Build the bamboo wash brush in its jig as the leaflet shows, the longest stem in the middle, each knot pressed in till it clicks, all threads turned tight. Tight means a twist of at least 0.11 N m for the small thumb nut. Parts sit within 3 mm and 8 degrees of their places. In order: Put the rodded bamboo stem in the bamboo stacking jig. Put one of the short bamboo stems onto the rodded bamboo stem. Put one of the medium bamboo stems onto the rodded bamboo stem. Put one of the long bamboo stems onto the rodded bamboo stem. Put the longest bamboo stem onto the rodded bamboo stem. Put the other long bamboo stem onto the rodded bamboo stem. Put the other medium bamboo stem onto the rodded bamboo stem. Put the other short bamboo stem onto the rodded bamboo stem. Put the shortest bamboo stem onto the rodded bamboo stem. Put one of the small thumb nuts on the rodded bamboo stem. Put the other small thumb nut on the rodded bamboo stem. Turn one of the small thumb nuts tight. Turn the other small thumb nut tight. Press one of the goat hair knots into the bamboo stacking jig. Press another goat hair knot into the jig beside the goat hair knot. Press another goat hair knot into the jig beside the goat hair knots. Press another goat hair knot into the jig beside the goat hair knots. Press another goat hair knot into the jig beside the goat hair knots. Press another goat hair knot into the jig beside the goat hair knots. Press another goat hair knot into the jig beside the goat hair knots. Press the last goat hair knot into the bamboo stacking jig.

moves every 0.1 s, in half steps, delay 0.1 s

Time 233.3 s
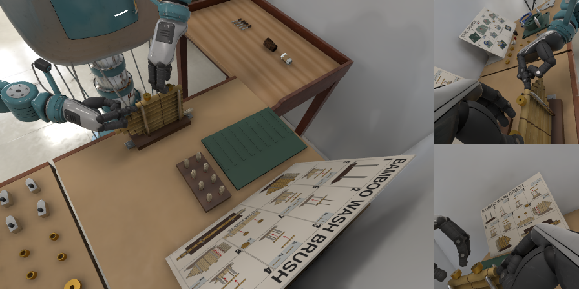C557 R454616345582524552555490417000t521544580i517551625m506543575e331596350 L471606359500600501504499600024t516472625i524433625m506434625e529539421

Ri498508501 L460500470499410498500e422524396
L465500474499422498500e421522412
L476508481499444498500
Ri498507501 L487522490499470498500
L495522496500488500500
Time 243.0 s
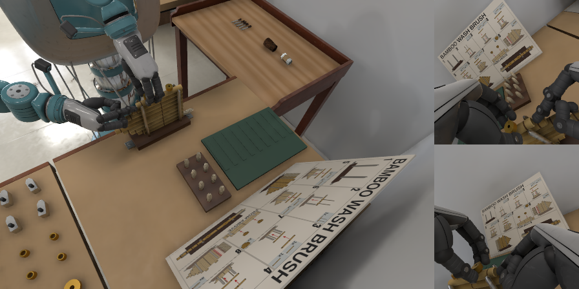C557 R454616345582524552555490417000t521544580i517550625m506543575e331596350 L462611352500600500424500565015t516468624i524437625m506438625e508549399

Lt499496500i500505500m500499500
Lt499500500i500503500m500499500
Ri498506501 Lt501489496i499505498m500506497
Lt502480492i498509496m499511495
Lt502482493m499510496
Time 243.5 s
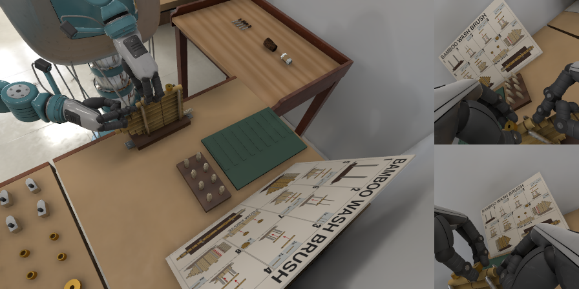C557 R454616345582524552555490417000t521544580i517550625m506543575e331596350 L462611352500600500424500566010t515465624i524441625m507439625e508549399

Lt503480492i498510496m499510496
hold
L500500500500504500500
L502500499500526500500
L502500499500548500500
L502500499500560500500e540474530
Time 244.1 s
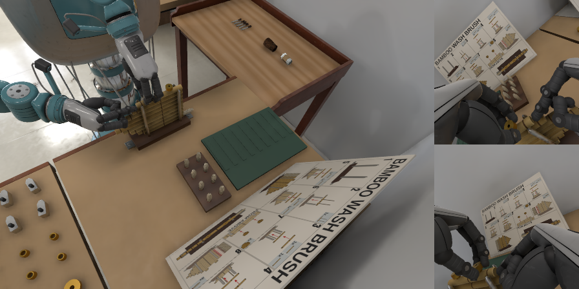C557 R454616345582524552555490417000t521544580i517550625m506543575e331596350 L462611352500600500438500578008t517464624i524441625m505440625e512547401

L502500499500562500500t501478491i498511496m500510496
L502500499501564502500t500476489i497513495m500511495
L502500499501564502500t499473488i497514495m500512495
L499500498500564500500i497514494m501510495e532478536
L497500500500562500500t495474488i497516494
